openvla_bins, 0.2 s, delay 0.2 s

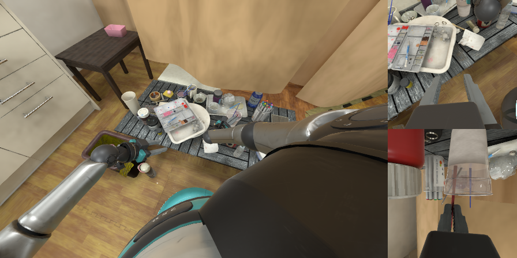R 241 -64 751, 71 -45 54, -67 -67 33, 3. L -146 75 576, 49 -2 87, 67 65 -36, 38. Head -27 57. Camera 748, 0 -54 -84

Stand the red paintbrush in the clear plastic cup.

128 128 128 128 128 128 64 128 128 128 128 128 128 121 128 128
